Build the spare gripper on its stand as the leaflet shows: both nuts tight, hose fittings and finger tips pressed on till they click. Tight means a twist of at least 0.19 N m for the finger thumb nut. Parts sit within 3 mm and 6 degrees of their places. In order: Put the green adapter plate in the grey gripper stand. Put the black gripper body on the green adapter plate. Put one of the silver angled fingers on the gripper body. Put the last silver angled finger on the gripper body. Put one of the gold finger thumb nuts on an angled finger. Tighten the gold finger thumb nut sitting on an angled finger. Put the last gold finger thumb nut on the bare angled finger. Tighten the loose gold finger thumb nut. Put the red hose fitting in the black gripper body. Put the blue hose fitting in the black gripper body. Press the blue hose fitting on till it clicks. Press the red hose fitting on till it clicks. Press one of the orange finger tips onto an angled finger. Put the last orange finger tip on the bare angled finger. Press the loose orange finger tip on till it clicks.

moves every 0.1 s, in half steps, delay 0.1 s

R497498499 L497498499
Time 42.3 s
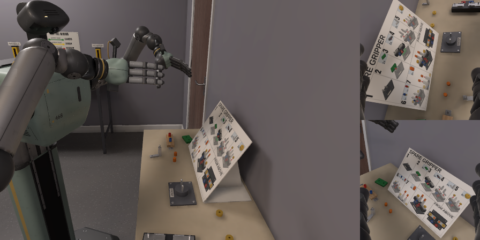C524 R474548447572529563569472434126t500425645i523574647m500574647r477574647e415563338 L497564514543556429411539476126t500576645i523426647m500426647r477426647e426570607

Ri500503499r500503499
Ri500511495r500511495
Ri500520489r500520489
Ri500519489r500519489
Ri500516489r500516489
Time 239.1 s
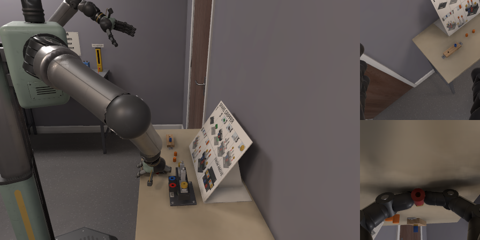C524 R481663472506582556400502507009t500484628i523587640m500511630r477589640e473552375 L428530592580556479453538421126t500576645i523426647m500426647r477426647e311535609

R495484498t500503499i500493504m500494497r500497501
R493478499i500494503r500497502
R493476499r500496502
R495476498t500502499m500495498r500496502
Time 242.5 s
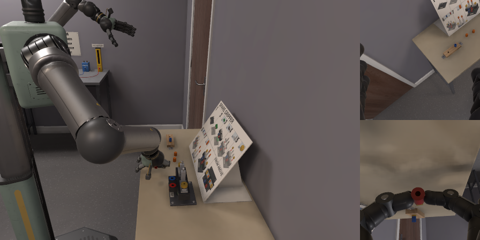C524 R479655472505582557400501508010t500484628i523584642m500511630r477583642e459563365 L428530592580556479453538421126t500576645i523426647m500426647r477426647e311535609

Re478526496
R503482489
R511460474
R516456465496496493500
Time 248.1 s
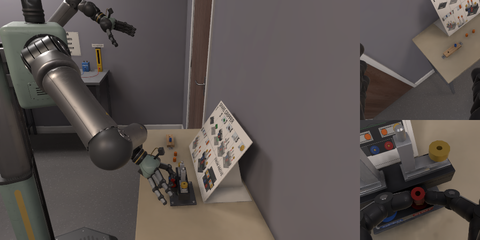C524 R499645432579558481478497402012t500483629i523586641m500513631r477584642e462572373 L428530592580556479453538421126t500576645i523426647m500426647r477426647e311535609

Rt500494500i500503498m500506500r500503498
Rt500495500i500510494m500506500r500511493
Rt500498500i500513491m500505500r500513491
Ri500511492r500513491
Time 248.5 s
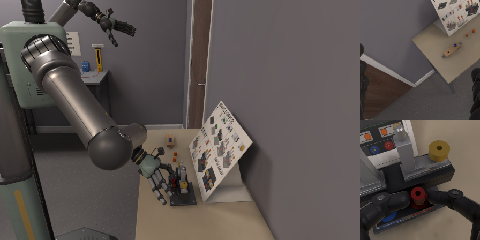C524 R499645432579558481478497402021t500479629i523589639m500517631r477588640e462572373 L428530592580556479453538421126t500576645i523426647m500426647r477426647e311535609

R499498498i500505496m500501500r500509493
R497490499t500499500i500506495m500502500
R496482500r500502498
R493478499r500503497
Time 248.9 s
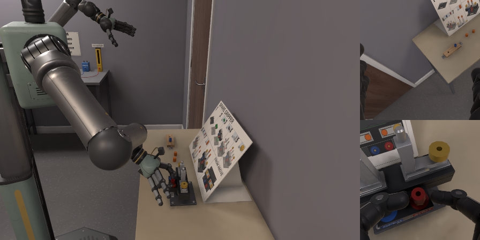C524 R499644432579558481478498403024t500478629i523600632m500520631r477600631e462571372 L428530592580556479453538421126t500576645i523426647m500426647r477426647e311535609

R493478499
R495482498500500504500
R496490497500498509500
R497492499501498511500
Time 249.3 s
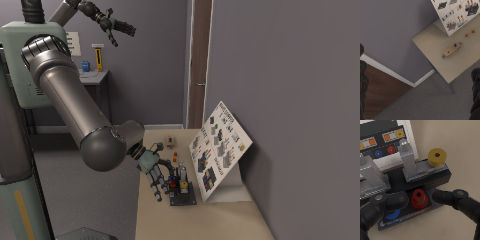C524 R498640432578560480478497403026t500478629i523602629m500521631r477600631e459570369 L428530592580556479453538421126t500576645i523426647m500426647r477426647e311535609

R499492498501498511500
R497494499501498511500
R496492500501498511500
R497492499501498511500
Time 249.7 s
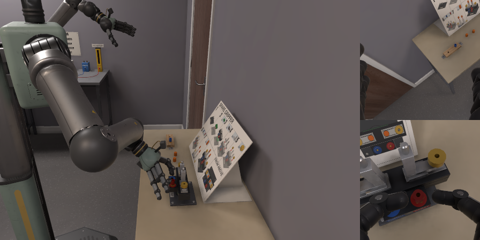C524 R498639432573566482479496402026t500478629i523602629m500521631r477600631e455567364 L428530592580556479453538421126t500576645i523426647m500426647r477426647e311535609

R498492501501496511500
R498492505501494511500
R497490504500496509500
R498488505502496508500e420562498
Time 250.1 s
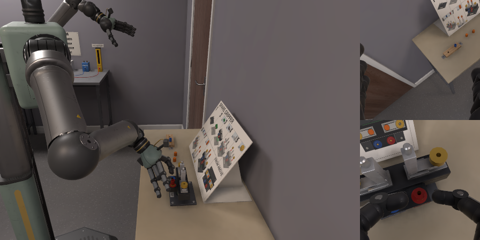C524 R497638433567572483482494402026t500478629i523602629m500521631r477600631e445569358 L428530592580556479453538421126t500576645i523426647m500426647r477426647e311535609

R503488501502496508500e400582511
R505488502501498506500e393604541
R504488500500498504500e396618574
R500492491498500505500e403614599
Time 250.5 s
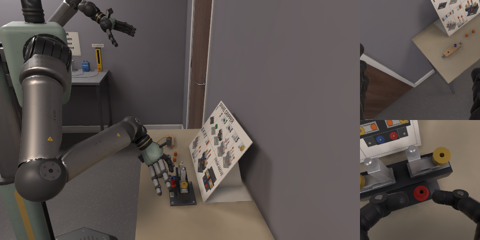C524 R497636434562577486485494401026t500478629i523602629m500521631r477600631e424587362 L428530592580556479453538421126t500576645i523426647m500426647r477426647e311535609

R498496487498500505500e419600618
R499496494498500505500e443584630
R500496496e459572644
R496498497499500503500e474556637
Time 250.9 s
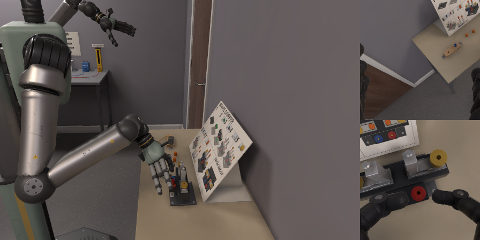C524 R497635432559580486486493401026t500478629i523602629m500521631r477600631e406609386 L428530592580556479453538421126t500576645i523426647m500426647r477426647e311535609

R497500499499500503500e484536609
R497500499499500503500e494518573
Re500506536
hold
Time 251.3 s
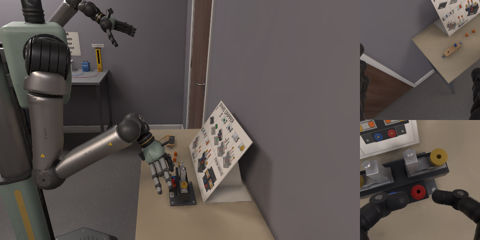C524 R497635433557581486486493401026t500478629i523602629m500521631r477600631e402618409 L428530592580556479453538421126t500576645i523426647m500426647r477426647e311535609

hold
hold
hold
hold
hold
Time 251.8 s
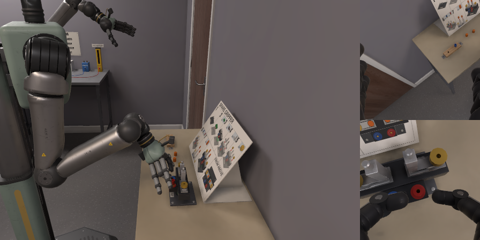C524 R497635433557581486486493401026t500478629i523602629m500521631r477600631e402618410 L428530592580556479453538421126t500576645i523426647m500426647r477426647e311535609

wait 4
R500498500
R503494505501500497500
R504490516500498496500e513498482
R504484525501498493500e521496471
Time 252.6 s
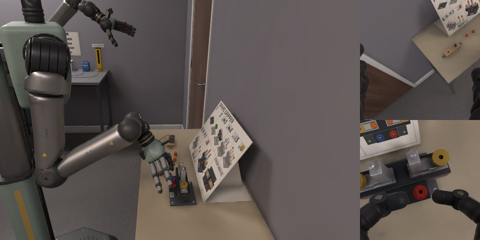C524 R497634434558580486486493401026t500478629i523602629m500521631r477600631e402618410 L428530592580556479453538421126t500576645i523426647m500426647r477426647e311535609

R504480534502496490500e529492465
R501478542501496488500e537488458
R495482547501494488500e542486454
R484486548503494487500e545480448
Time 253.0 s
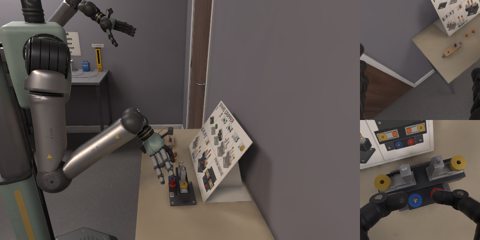C524 R498630443564575488488494401026t500478629i523602629m500521631r477600631e408616403 L428530592580556479453538421126t500576645i523426647m500426647r477426647e311535609

R474492545503494489500e546474445
R464498539502494490500e549468441
R456506529503494492500e550466443
R452514516502494495500e546464445
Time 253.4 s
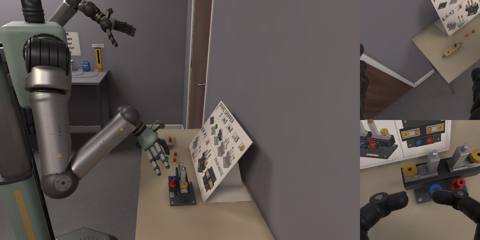C524 R492629452571570491492495400026t500478629i523602629m500521631r477600631e418611391 L428530592580556479453538421126t500576645i523426647m500426647r477426647e311535609

R450520503500494496500e542460447
R449522492e537460454
R452522484500498500500e531462459
R458520479e525466465
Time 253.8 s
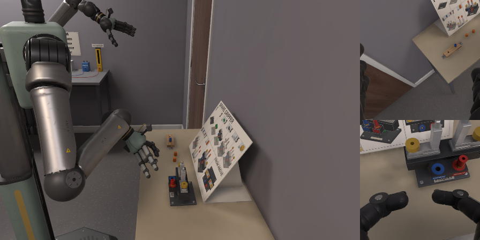C524 R481633453574567493495496400026t500478629i523602629m500521631r477600631e428602380 L428530592580556479453538421126t500576645i523426647m500426647r477426647e311535609

R464516478498498501500e519472472
R472512481e514478479
R484506486e508486489
R494502492e503494496
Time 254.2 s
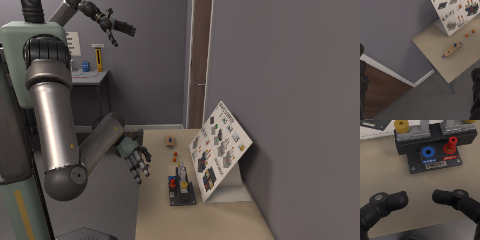C524 R474636449574567494496495400026t500478629i523602629m500521631r477600631e432596374 L428530592580556479453538421126t500576645i523426647m500426647r477426647e311535609

hold
hold
hold
R498500501
R500500504503500501500
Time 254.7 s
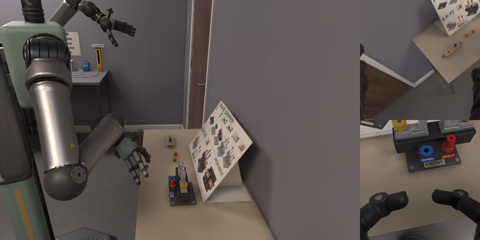C524 R474637449573568494496495400026t500478629i523602629m500521631r477600631e433595373 L428530592580556479453538421126t500576645i523426647m500426647r477426647e311535609

R502498513504498500500e513500504
R502498521507496501500e522500509
R505500531511496503500e526500511
R507498539513494504500e531498518
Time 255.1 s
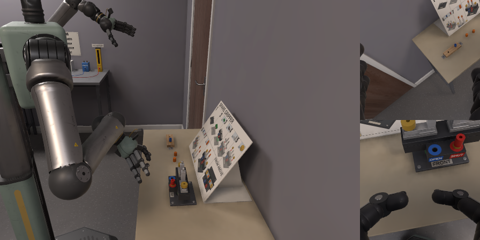C524 R475637453573568498498499400026t500478629i523602629m500521631r477600631e435596374 L428530592580556479453538421126t500576645i523426647m500426647r477426647e311535609

R506496546515492503500e538496521
R506496551516490505500e545494522
R506496555516490505500e549492525
R505492558517488507500e552488527
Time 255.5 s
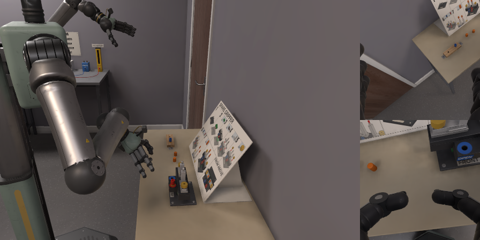C524 R476636464570570509503510401026t500478629i523602629m500521631r477600631e443595379 L428530592580556479453538421126t500576645i523426647m500426647r477426647e311535609

R505490558518488509500e557482527
R504490556516488510500e559476528
R505488554514488509500e559472528
R506486551514488509500e560468530
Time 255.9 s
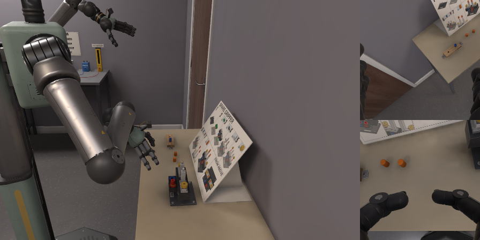C524 R477635477565572524511522403026t500478629i523602629m500521631r477600631e454592385 L428530592580556479453538421126t500576645i523426647m500426647r477426647e311535609

R506486546512488510500e560462530
R505488540507488510500e557458527
R506488533505490511500e554454526
R507488526505492511500e551452525
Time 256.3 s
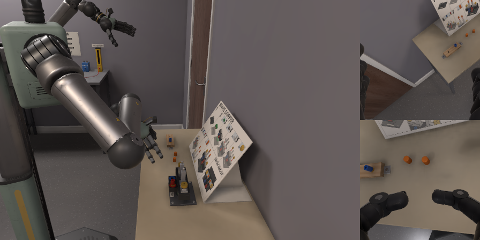C524 R479632488558574534517530406026t500478629i523602629m500521631r477600631e467584391 L428530592580556479453538421126t500576645i523426647m500426647r477426647e311535609

R510486520503494510500e548450523
R512488514500494509500e541450519
R512488510500496509500e535450516
R512490505499498507500e532452515
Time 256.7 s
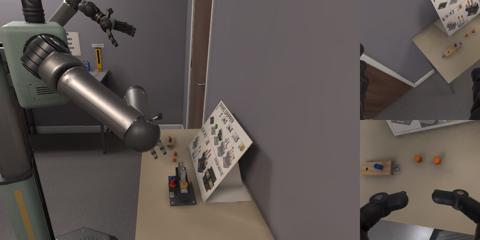C524 R481630492551577538518533407026t500478629i523602629m500521631r477600631e477574396 L428530592580556479453538421126t500576645i523426647m500426647r477426647e311535609

R513488500498500505500e528454515
R514490497496500506500e522460511
R512492496496500506500e518464509
R509492495e513468504
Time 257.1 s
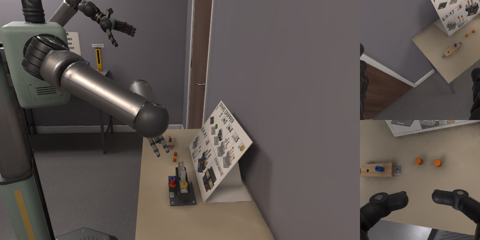C524 R484628493547580536517532407026t500478629i523602629m500521631r477600631e483564399 L428530592580556479453538421126t500576645i523426647m500426647r477426647e311535609

R508492494499502503500e509476504
R506494495499502503500e506484504
Re503490505
hold
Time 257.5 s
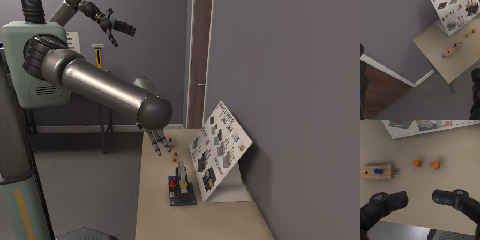C524 R486627492546582535515532406026t500478629i523602629m500521631r477600631e485559400 L428530592580556479453538421126t500576645i523426647m500426647r477426647e311535609

hold
hold
R498500501498500501500
R496506509497498504500
R491514522496498506500e512500532
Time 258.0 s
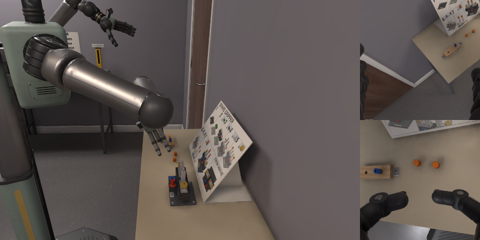C524 R486627493545582534515531406026t500478629i523602629m500521631r477600631e486558401 L428530592580556479453538421126t500576645i523426647m500426647r477426647e311535609

R488518533496498509500e517494547
R488522542495496512500e518488556
R483526547493496513500e517488568
R484528551490496512500e516484584
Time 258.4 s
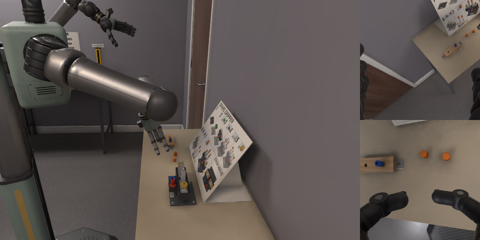C524 R483632501538587532515529405026t500478629i523602629m500521631r477600631e489557410 L428530592580556479453538421126t500576645i523426647m500426647r477426647e311535609

R484528553488496511500e514476594
R487526554484498508500e511472605
R491522552483498506500e504464608
R497516551482500505500e498456609
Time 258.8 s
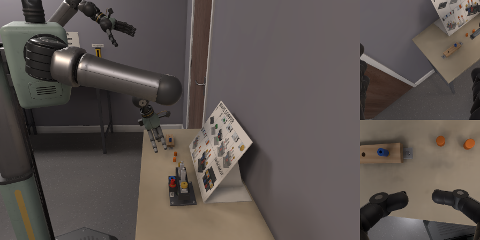C524 R480639513531592524515520403026t500478629i523602629m500521631r477600631e492553430 L428530592580556479453538421126t500576645i523426647m500426647r477426647e311535609

R506510546482502500500e491450606
R510504542482502496500e481452604
R517496541483504493500e473450601
R522490538486506489500e468448595
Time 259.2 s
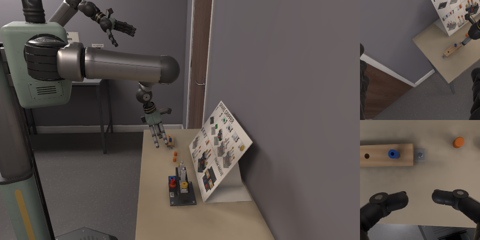C524 R482641523532594511514506401026t500478629i523602629m500521631r477600631e489543453 L428530592580556479453538421126t500576645i523426647m500426647r477426647e311535609

R527484536487506488500e467450584
R528478533489506488500e462458576
R526474529492506488500e463464564
R522476525495506489500e465470554
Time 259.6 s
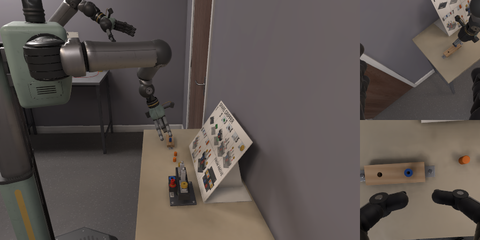C524 R488638531540591500510496401026t500478629i523602629m500521631r477600631e482532472 L428530592580556479453538421126t500576645i523426647m500426647r477426647e311535609

R519478519497506490500e470478542
R514480513498504492500e477484530
R506488508e485490519
R503494501501500497500
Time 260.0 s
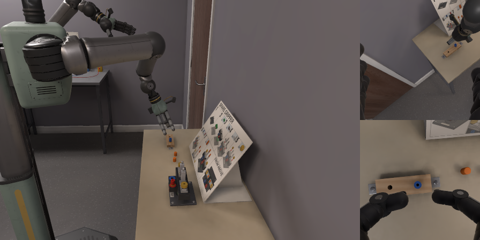C524 R492633535546589496506493400026t500478629i523602629m500521631r477600631e476526480 L428530592580556479453538421126t500576645i523426647m500426647r477426647e311535609

hold
hold
hold
hold
hold
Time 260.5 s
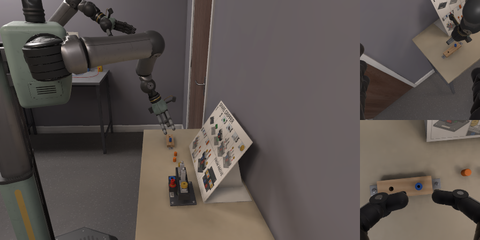C524 R492633536547588497506493400026t500478629i523602629m500521631r477600631e475526481 L428530592580556479453538421126t500576645i523426647m500426647r477426647e311535609

R499498498t500499502m500501501
Rt500490510m500510509
Rt500472517m500528516
Rt500458515m500543514
Rt500458507m500537507
